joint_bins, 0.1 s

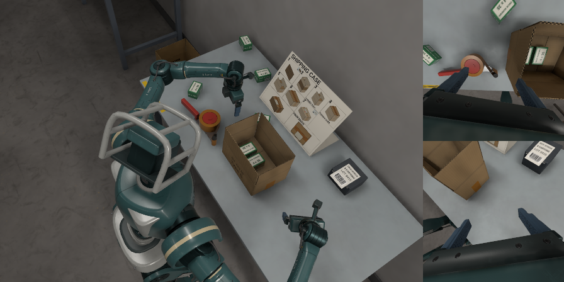R joints 49 74 -42 113 -84 68 -22, 459 -276 226, 33 47 -82, 82 -57 0, 104. L joints 89 51 -78 91 -90 101 31, 501 282 245, 0 0 -100, -16 -99 0, 104. Torso joints 379. Base. Camera -63 -479 1443, 28 45 -85, 87 -49 2

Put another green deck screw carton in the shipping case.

128 128 128 128 128 128 128 242 127 136 129 127 127 128 145 242 128 128 128 128
